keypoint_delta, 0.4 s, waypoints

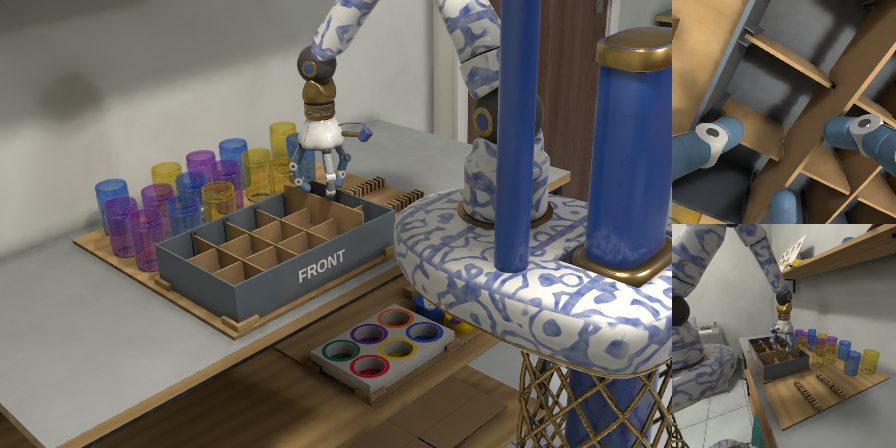R -60 674 1583, 0 100 0, -71 0 -70, 57, tips 0 -37 146, 32 18 146, -32 18 146. Base. Camera 803, -2 43 90, 100 5 0

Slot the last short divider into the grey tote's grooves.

R501533500503500503496500497t500501500i501500500m500500500 B500500500
